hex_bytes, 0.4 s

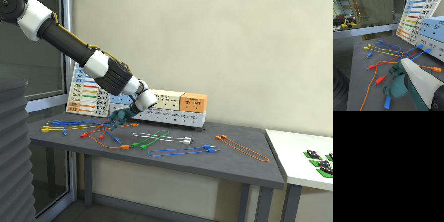R -243 336 1055, -51 79 -34, -56 -1 83, 17, tips 16 25 124, 15 69 126, 6 43 74, -10 40 66, -21 39 60. Base. Camera 395, 1 23 97, 100 -6 0

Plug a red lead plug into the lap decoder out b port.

86186D8F79F78095B5D4F800800800800800800800800800800800800800800800800800800
